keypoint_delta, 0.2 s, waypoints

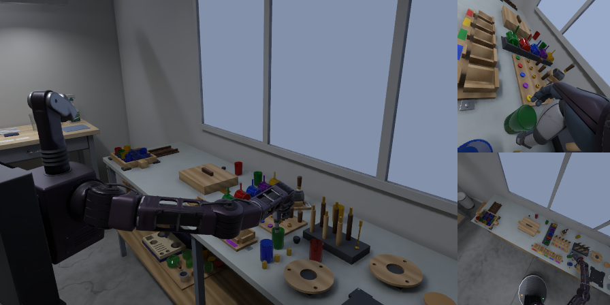R 164 637 1074, 0 100 0, 15 0 99, 59, tips 12 3 105, 20 75 105, 5 75 105, -8 34 56, -18 33 50. Base. Camera 732, -1 31 95, 100 2 0

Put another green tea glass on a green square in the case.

R503505502499500496500500505t500499500i500502500m500502500r500500499l500500500 B500500500
